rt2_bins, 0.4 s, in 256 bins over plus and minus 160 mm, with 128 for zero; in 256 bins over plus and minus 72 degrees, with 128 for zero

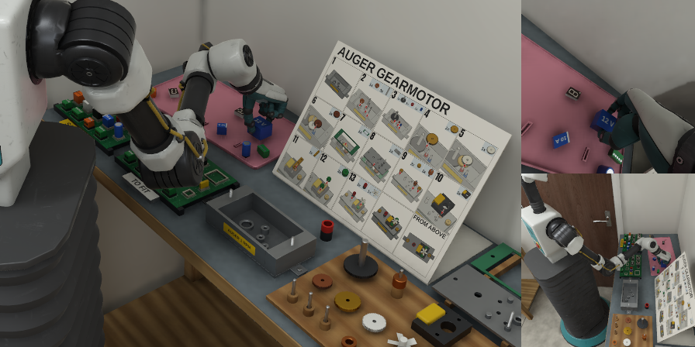R 534 -418 39, 0 0 -100, 70 -71 0, 17, tips 15 25 124, 15 70 125, 7 43 65, -10 40 58, -21 40 53. Base. Camera -1056 -419 1039, 81 0 -58, 4 -100 6

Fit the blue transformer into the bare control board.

0 91 145 160 128 128 128 250 128 128 128 128 128 128 128 129 127 128 129 127 128 129 127 128 128 128
